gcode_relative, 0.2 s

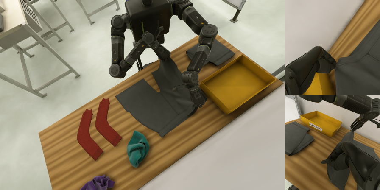R 286 53 967, -15 34 -93, 91 42 0, 1, tips 14 34 125, 21 49 125, 4 52 126, -13 47 122, -27 49 109. L 677 103 918, -1 21 -98, -100 -8 0, 0, tips 14 -42 124, 20 -52 126, 4 -50 125, -12 -47 122, -28 -49 109. Base. Camera 905 -205 1786, -42 -1 -91, 27 95 -14

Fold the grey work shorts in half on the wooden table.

T1 G91 G1 X-0.9 Y3.4 Z0.1 A-0.2 B-0.1 C0.0 S0.0
T2 G91 G1 X-0.7 Y3.1 Z0.3 A-0.2 B0.0 C0.0 S0.0
M100 (base) 4.4 -15.2 0.0
